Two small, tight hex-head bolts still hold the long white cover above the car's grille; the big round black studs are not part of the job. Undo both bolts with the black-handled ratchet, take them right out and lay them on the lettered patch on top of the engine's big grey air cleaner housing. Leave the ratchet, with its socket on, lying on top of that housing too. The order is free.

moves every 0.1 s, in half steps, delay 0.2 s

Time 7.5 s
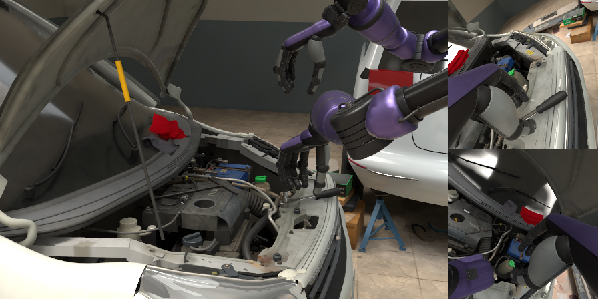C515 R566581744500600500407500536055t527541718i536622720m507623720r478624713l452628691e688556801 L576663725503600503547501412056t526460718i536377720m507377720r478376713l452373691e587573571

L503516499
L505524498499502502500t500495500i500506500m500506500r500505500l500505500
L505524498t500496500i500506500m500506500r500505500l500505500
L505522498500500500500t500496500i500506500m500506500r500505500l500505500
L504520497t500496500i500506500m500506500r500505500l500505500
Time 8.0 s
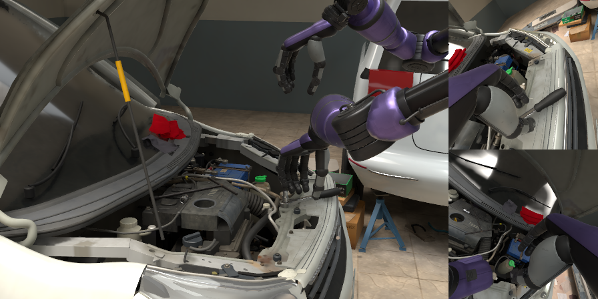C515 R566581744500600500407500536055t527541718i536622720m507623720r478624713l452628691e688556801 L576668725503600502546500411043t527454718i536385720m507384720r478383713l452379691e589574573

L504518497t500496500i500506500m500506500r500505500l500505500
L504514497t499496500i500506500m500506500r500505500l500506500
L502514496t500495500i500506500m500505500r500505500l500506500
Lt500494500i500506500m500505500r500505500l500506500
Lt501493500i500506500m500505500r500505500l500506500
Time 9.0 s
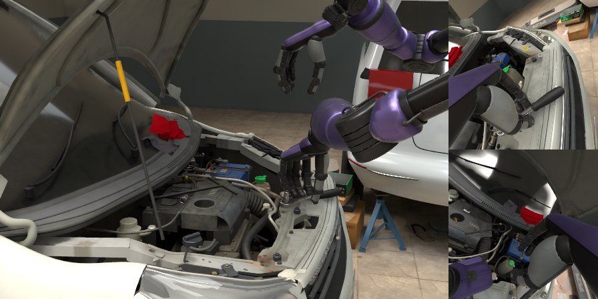C515 R566580744500600500407500536055t527541718i536622720m507623720r478624713l452628691e688556801 L577671726504600501546499411019t526446719i536402719m507401719r478399713l452398691e591575574

Lt500489499r500505500l500505500
Lt500489499r500505500
L499516497t500489499r500500499
Lt501483495i500505498m500503499r500503499l500498500
L499516497503500504500t503472490i500511496m500506497r500504498
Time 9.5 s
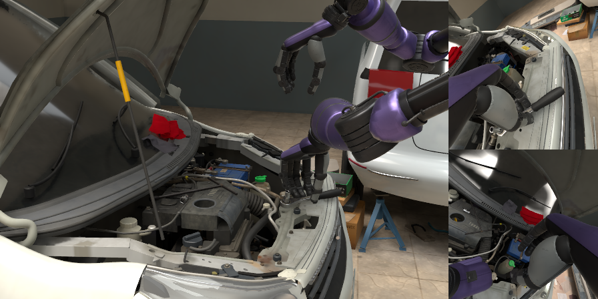C515 R566580744500600500407499536055t527541718i536622720m507623720r478624713l452628691e688556801 L577671725504600501546499411014t526441720i536401719m507400719r478404713l452405691e590575574

Lt504463486i499516494m500509496
Lr501505498
L499514497i499517494
hold
hold
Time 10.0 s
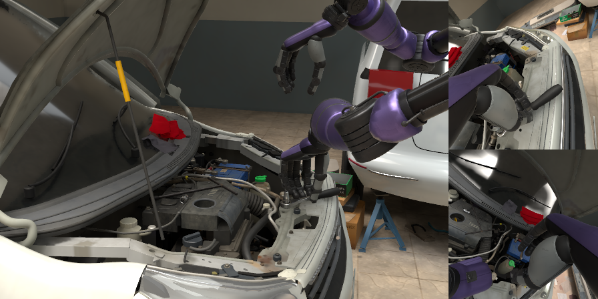C515 R566580744500600500407500536055t527541718i536622720m507623720r478624713l452628691e688556801 L577671725504600501545499411009t526436718i537401719m507401719r478404713l452403691e590575574

hold
R504500497498500499500 L499500497
R507500492496500498500 L499484497
R508498486495500497500 L499462497
R511496481493500496500 L501440498503500499500e480476498
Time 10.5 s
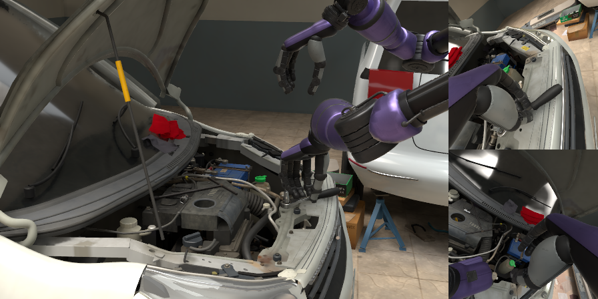C515 R566581743500600499407501536055t527541718i536622720m507623720r478624713l452628691e688557801 L577670725503600501546499411009t527436718i537400720m507401719r478405713l452403691e590575573

R512496479494500494500 L500430496506500494500e475474491
R510498482496500495500 L494434490508498486500e476484478
R507498483495500497500 L484444480513498475500e470486459
R510498482 L479454472518498467500e460478444
R509496484499500497500 L473456469523496462500e466488438
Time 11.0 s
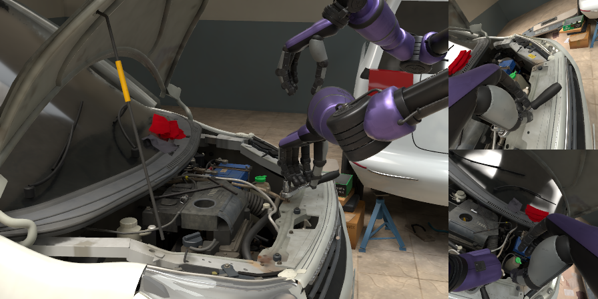C515 R568581738504600493407506535055t527541718i536622720m507623720r478624713l452628691e686558800 L576656723513599509547502412009t527435718i537400720m507401719r478406712l452403691e583572564

R509498484497500496500 L475456470525496463500e482510438
R507496483 L475458470526494462500e496524441
R510496482 L477460471527492460500i498519493m501510496r500501500e507534449
R511496481 L482460474527488463500e518544455
R512496479 L486460479527486463500e528552461
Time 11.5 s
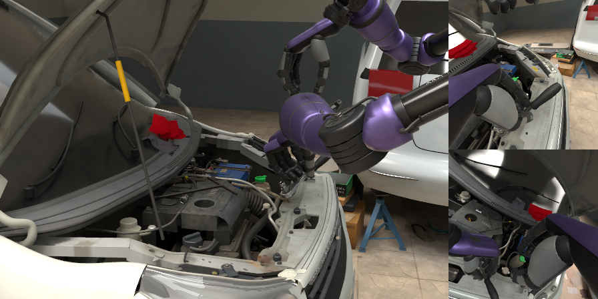C515 R570580733505599491407508535055t527541718i536622720m507623720r478624713l452628691e683559798 L571645717545584531552505414009t527435718i537400720m507401720r478406712l452403691e578576545

R511494481502502501500 L492464482528486465500e536556472
R509494480504502502500 L494470485527484467500
R508494477e468502487 L499470490527484467500
R511494476502500501500e471492491 L502472492529482468500
R510492478505502503500e470490493 L505472498531482469500
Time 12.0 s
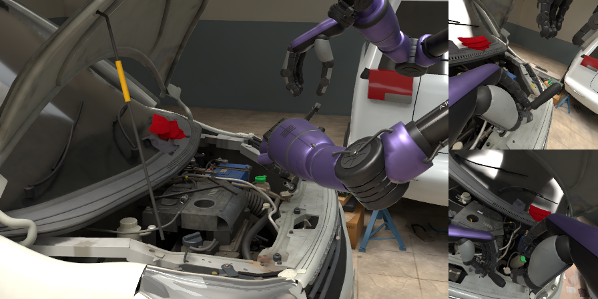C515 R572580728504600493407506537055t527541718i536622720m507623720r478624713l452628691e680560797 L569634714562554557564507424009t527435718i537400720m507401720r478406712l452403691e588591532

R510492478505502503500e472488496 L511474504531480472500
R509492480504502502500e472486496 L517478507530480475500
R508494481504500502500e475488495 L517482507529482477500
R507494483504500502500e479490497 L516482509525486479500
R508494486502500501500e480490496 L516484509521488482500m500511495
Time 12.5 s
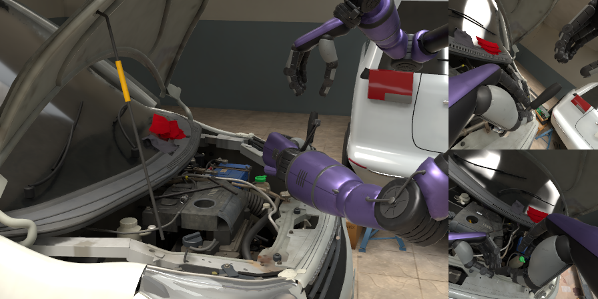C515 R573578722501600498408501539055t527541718i536622720m507623720r478624713l452628691e675555797 L570626716559519578578509439009t527435718i537400720m507401720r478406712l452403691e612611531

R507496488502500501500e483490498 L514484508518488485500
R506496489e487486502 L512488507514490487500
hold
R504496497 L506492501504500497500
hold
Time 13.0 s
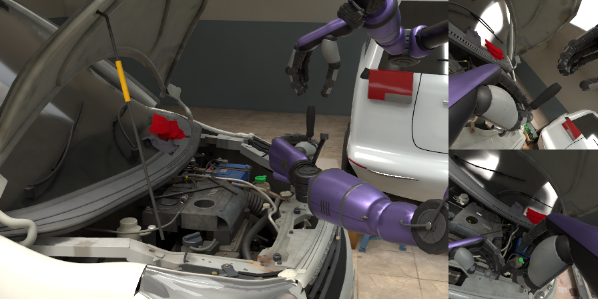C515 R574578720499600501408499540055t527541718i536622720m507623720r478624713l452628691e673550798 L572623718553501585585508447009t526435718i536400720m506401720r478407712l452403691e629620537

hold
R504498497499500502500
hold
R501506498500500500500
R501518498501500498500
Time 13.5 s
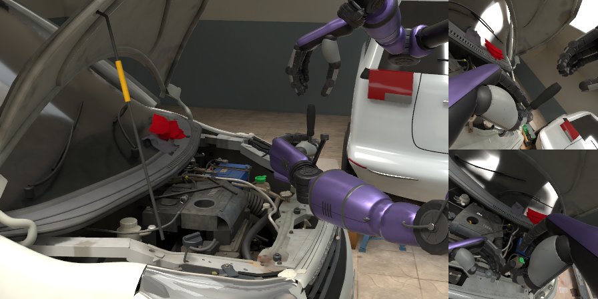C515 R574578720499600500408499539055t527541718i536622720m507623720r478624713l452628691e673551798 L572623718553500585584508447009t526435718i536400720m506401720r478407712l452403691e630620538

R500532496 Lt503468488m501511494r500500501
R500542496503500499500
R500548496504502497500
R501548494504502497500 Lr500499500
R501544494
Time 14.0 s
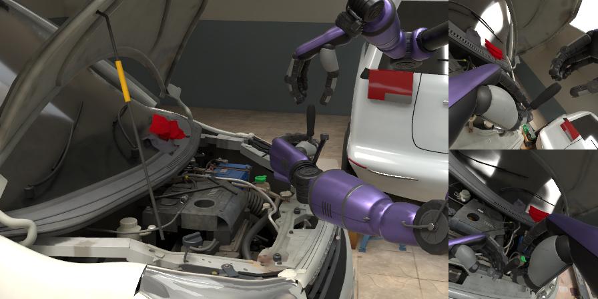C515 R573588720501600502408501540055t527541718i536622720m507623720r478624713l452628691e674555797 L572623718553500585584508447009t526435718i536400720m506401720r478407713l452403691e629620538

R499538497503500499500
R501532498
R502526496
R502518496502500501500e492506493 L501496498
hold
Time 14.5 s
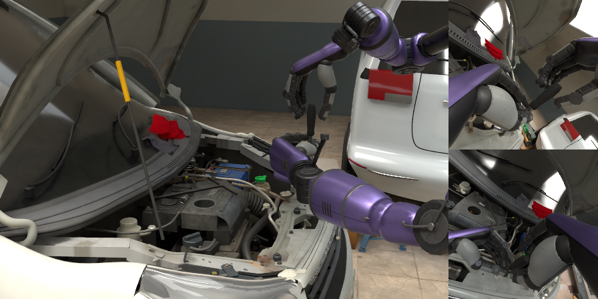C515 R573598719503600504408501540055t527541718i536622720m507623720r478624713l452628691e675559795 L572623718553500585584508447009t526435718i536400720m506401719r478406713l452403691e629620538

R503498499500500500500
hold
hold
Rt500505500i500494500m500494500r500495500l500496500
hold
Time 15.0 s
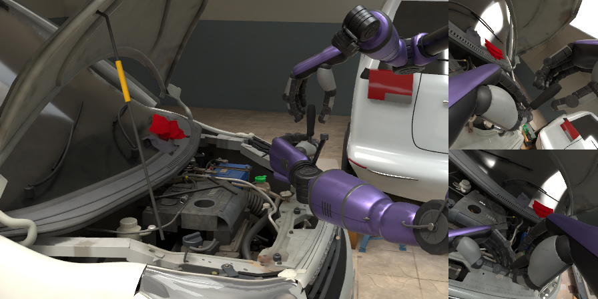C515 R573600719503600504408501540055t527541718i536622720m507623720r478624713l452628691e675559795 L572622718553500585584508447009t526435718i536400720m506401719r478406713l452403691e629620538

Rt500505500i500494500m500494500r500495500l500496500
Rt500504500i500494500m500494500r500495500l500495500
Rt500504500i500494500m500494500r500495500l500495500
Rt499504500i500494500m500494500r500495500l500495500
Rt499504500i500494500m500494500r500495500l500494500
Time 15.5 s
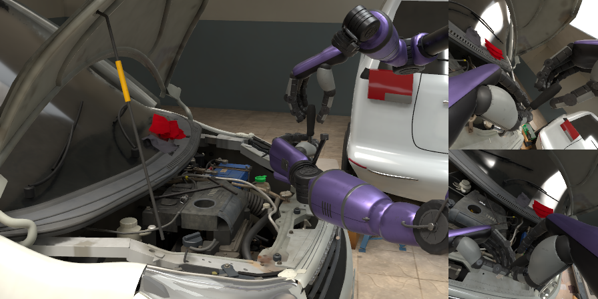C515 R573600719503600504408501540038t527548718i536612720m507613720r478615713l452621692e675559795 L572623718553500585584508447009t526435718i536400720m506401719r478406713l452403691e629620538

Rt500504500i500494500m500494500r500495500l500494500
Rt500504500i500493499m500494499r500495500l500494500
Rt500504500i500493499m500494499r500495500l500494500
Rt500504500i500494500m500494500r500495500l500494500
Rt500501500r500495500l500494500
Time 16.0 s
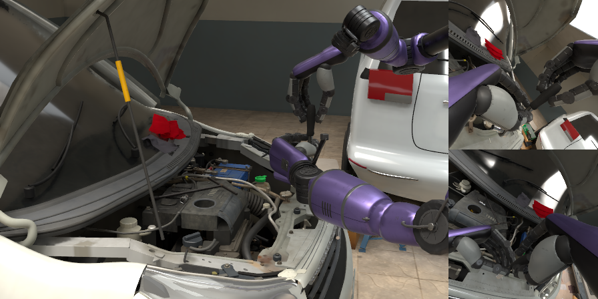C515 R573600719503600504408501540022t526554718i536602719m507604719r478607713l452611692e675559795 L572623718553500585584508447009t526435718i536400720m506401719r478406713l452403691e629620538

Rt500506498i500499499m500499499r500492500l500492500
Rt501518495i500494497m500497498 Li499520493m502512494
Rt503530491i499488495m500494497
Rt503531490i499486495m500491496
Ri499485494m501489495r500498500l500498500
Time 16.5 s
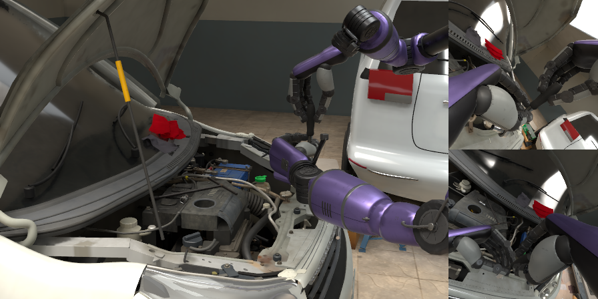C515 R573600719503600504408501540016t526559717i537599719m507603720r478598713l452601692e675559795 L572623718553500585584507447009t527435718i537399720m507401719r478406713l452403691e629620538

Ri499484495m501487495
hold
hold
hold
Rt503526492i499487495m501488495 L503496499t501484495i500511496m500506497
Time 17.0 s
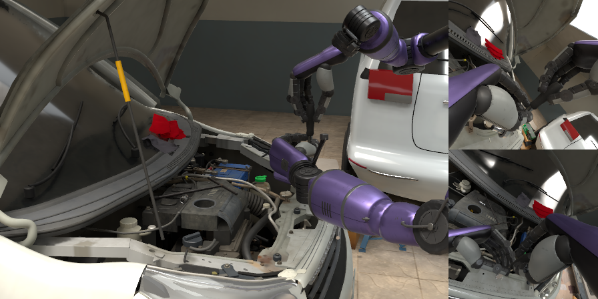C515 R573600719503600504408501540015t526560717i537598719m507603720r478596713l452600692e675559795 L572623718553500584584507447009t527435718i537399720m508401719r478406713l452403691e629620538

Rt502519494i499490496m501490495 Lt500501500i500501500m500501500
Lt500501500i500499500m500499500r500498500l500498500
Lt500502500i500497500m500497500r500497500l500497500
Rm501490496 Lt500502500i500496500m500496500r500495500l500495500
Lt500507500i500493500m500492500r500488500l500489500
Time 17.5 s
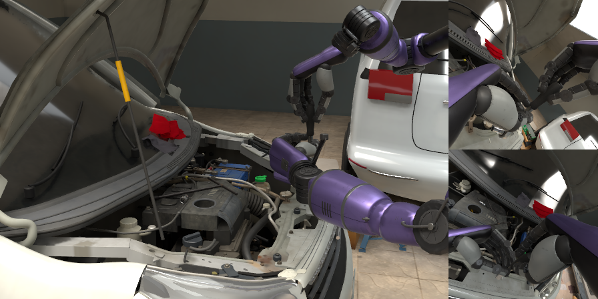C515 R573600719503600504408502540015t526559717i537598719m507603720r478596713l452600692e675559795 L572622718553500585584507447014t526438718i537397720m507399720r478404713l452401691e629620538

Lt500515500i500487499m500485500r501488499l501485500
Lt500519500i500480499m500483500r500481500l500478500
Li500487500m500487500r500486500l500482500
Li500494500r499487501
Li500501500
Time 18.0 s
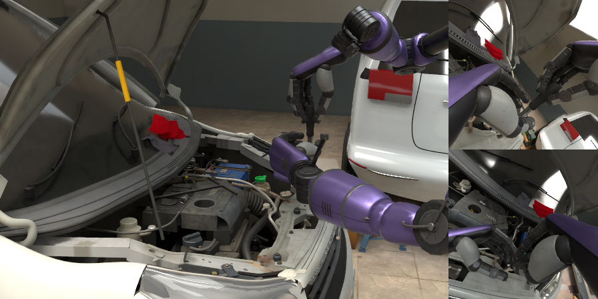C515 R573600719503600504408502540015t527560717i537598719m507603720r478596713l452600692e675559795 L572622718553500585584508447053t526457718i537376720m507379720r478382713l452376692e629620538

Lr500497500
hold
hold
hold
hold
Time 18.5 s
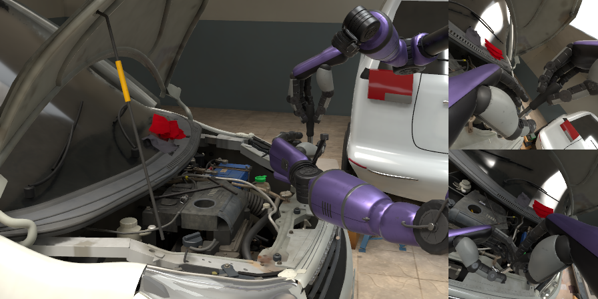C515 R573600719503600504408501540015t527560717i537598719m507603720r478596713l452600692e675559795 L572622718553500585584508447056t526459718i537377720m507377720r478376713l452372691e629620538

Rm501489495
hold
L497498489
L487498474
L477498458
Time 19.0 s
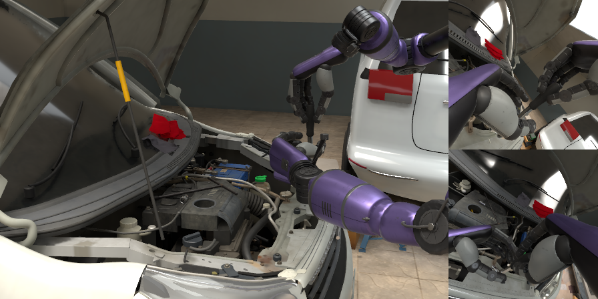C515 R573600719503600504408501540015t527560717i537598719m507603720r478596713l452600692e675559795 L572622718553500585584508447056t526459718i537377720m507377720r478376713l452372691e629620537

L473496449
L473496449
L473498453
R504494497500494500500 L476498460e481490494
R504494497500480500500 L482498467
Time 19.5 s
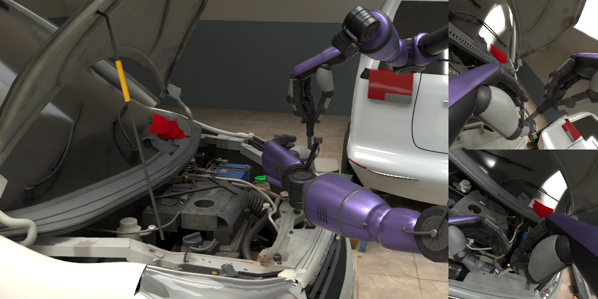C515 R573600719503600504408502540015t527560717i537598719m507603720r478596713l452600692e675559796 L564622705553500585585508447056t526459718i537377720m507377720r478376713l452372691e627620528

R506494497502468501500t502520494m501488494 L488496480
R508492498499464502500t502523493i499488496m501487494 L495498493500504500500
R507492499499460502500t502526492i499486495m501486494 L499496502500506500500
R507494499499456502500t502528491i498485495 L497496505497506501500
R508494498496450503500m501485493 L495498504497506501500
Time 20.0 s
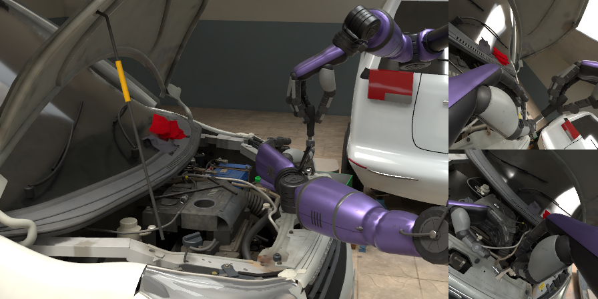C515 R573600718503600507401502511015t527560717i537598719m507603720r478596713l452600692e684553801 L561622701555500583583508445056t526459718i537377720m507377720r478376713l452372691e624619526

R508494498496448503500i498485494 L496498503497508501500
R509492500496446503500 L497498505497508501500
R509494500496442503500 L494498506496508500500
R510494503496442503500e516470513 L494498506496510500500
R509494505496442503500e501476507 L494494506497510501500
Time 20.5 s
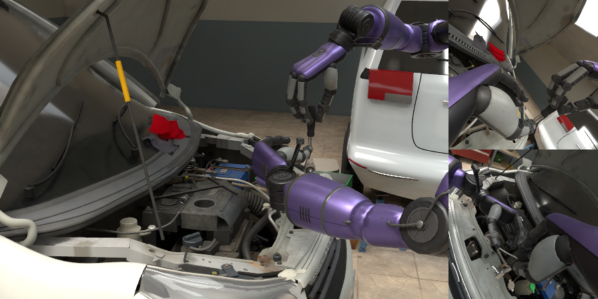C515 R575600718500600508409503458015t526560717i537598719m507603720r478596713l452600692e696544808 L559623702562501579578506438056t526459718i537377720m507377720r478376713l452372691e618615530

R507490504496444503500e487494499 L496496507496508503500
R507492504496444503500e472504494 L497498505495508502500
R505494503497444501500 L495498504496508500500
R505496503498442499500 L494496506497508501500
R506496506499438497500 L495496509497510501500
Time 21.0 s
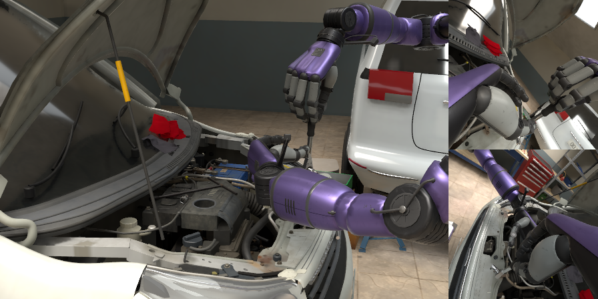C515 R576600719495600505447502415015t526560717i537598719m507603720r478596713l452600692e697539809 L558622704569503572572504431056t526459718i537377720m507377720r478376713l452372691e610610535

R506494506501436498500 L497496510496510500500
R504494505501436498500 L498498508495510502500
R503494504504438497500 L500498509496510503500e459452550
R503496504505440496500 L500494512497510501500e456448551
R503496504505442496500e398500458 L505496512495510502500e460450551
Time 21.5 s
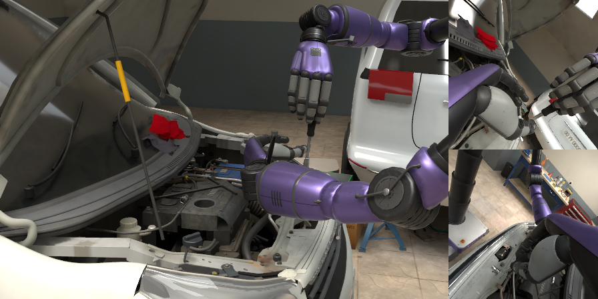C515 R577600720492600500508501400015t526560717i537598719m507603720r478596713l452600692e682544804 L557623706576504564564502423056t526459718i537377720m507377720r478376713l452372691e603603543

R503496504505446498500 L506498510495508502500e465452551
R501492503505450498500 L508496511497506501500e471456548
R502494501505452498500 L511498508498504504500e477464542
R499496502505456498500 L511498508e483472534
R499494502505460498500e425486461 L511498506497500501500e487476532
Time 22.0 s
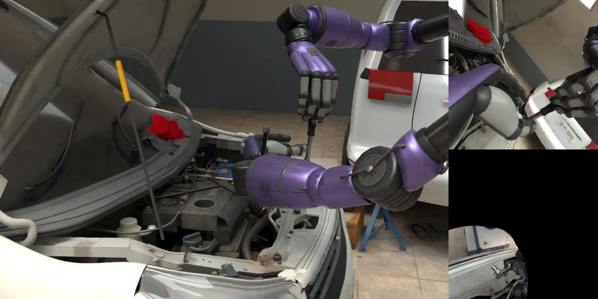C515 R577600722492600497557502418015t526560717i537598719m507603720r478596713l452600692e664544796 L559623709581505558558501419056t526459718i537377720m507377720r478376713l452372691e596595549

R502492501504464497500e432468470 L511496504e487478532
R503492499503470499500e443464475 L513496505e488478530
R502494501503484499500e457480479 L511496504e486480529
R503494499 L511498504e490480531
L510498503e490480531
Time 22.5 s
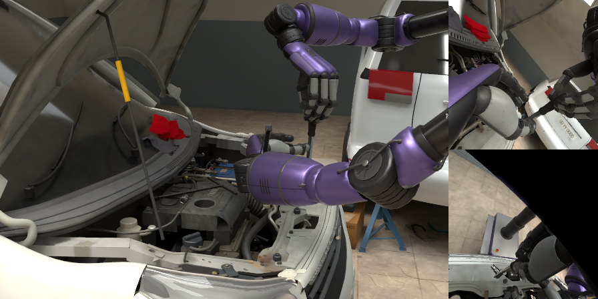C515 R576600723494600496579502439015t526560717i537598719m507603720r478596713l452600692e654537793 L561623711581506558558500418056t526459718i537377720m507377720r478376713l452372691e595594548

L508498502e490480531
Le492482532
Rt502527491m501484492
hold
hold
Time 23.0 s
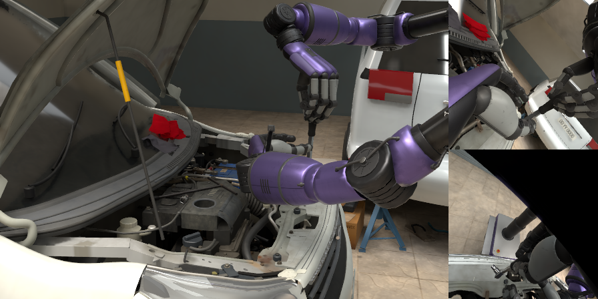C515 R576600722495600497579502439015t526560717i537598719m507603720r478596713l452600692e654537793 L562623712581506558558500419056t526459718i537377720m507377720r478376713l452372691e594593548

L504496497
hold
R503494499
R503492499
hold
hold
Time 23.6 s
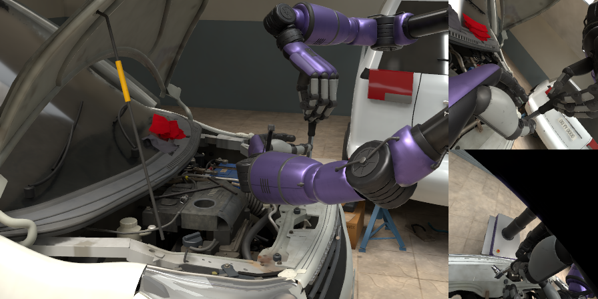C515 R576600723495600497579502439014t526560717i537598719m507603719r478596713l452600692e654537793 L562623712581506558558500419056t526459718i537377720m507377720r478376713l452372691e593593547

hold
L511498506t500494500i500505500m500506500r500505500l500504500
L521498512e495484538
L529500518502502501500t500494500i500506500m500506500r500505500l500504500e493476537
L529500518t500495500i500506500m500506500r500505500l500505500e491478536
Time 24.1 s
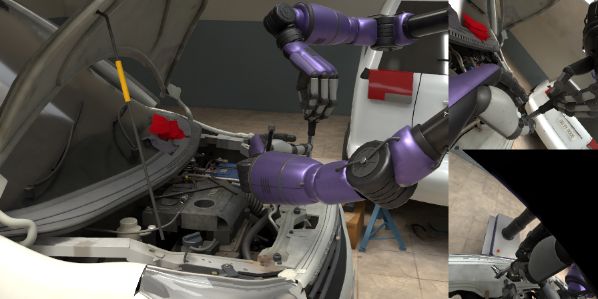C515 R576600722495600497579502439014t526560717i537598719m507603719r478596713l452600692e654537793 L564623714582505558558500418047t526455718i537381720m507382720r478380713l452375691e594593548

L527502517t500495500i500506500m500506500r500505500l500505500e494480536
L527500517499500502500t500495500i500506500m500506500r500505500l500505500e493480533
L523498512t500495500i500506500m500506500r500505500l500505500e495480534
L518498510t500495500i500506500m500506500r500505500l500506500e498484533
L510498503t500495500i500506500m500506500r500505500l500506500e499486531
